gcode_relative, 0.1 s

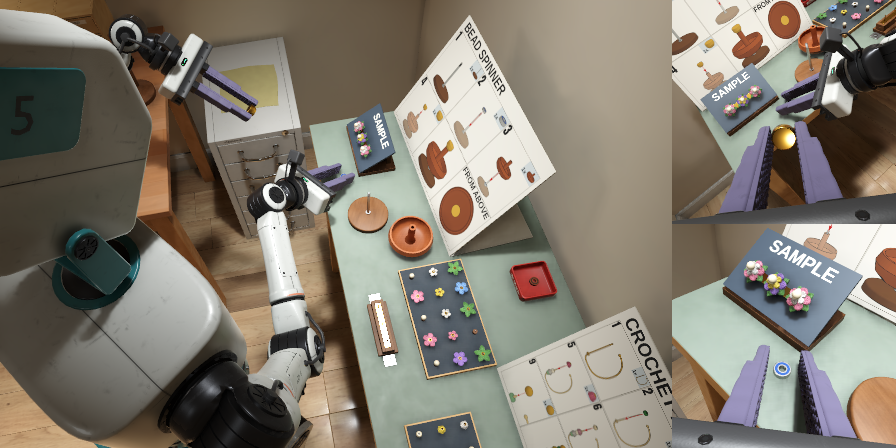R 588 70 822, 84 -3 -54, -4 -100 0, 31. L 496 245 1004, 35 -71 -61, -93 -33 -15, 24. Base. Camera 73 -388 1813, 35 34 -87, 64 -76 -4

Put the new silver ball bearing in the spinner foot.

T1 G91 G1 X0.5 Y0.2 Z-0.4
T2 G91 G1 X0.0 Y0.0 Z0.0 A0.0 B0.0 C0.0 S0.0
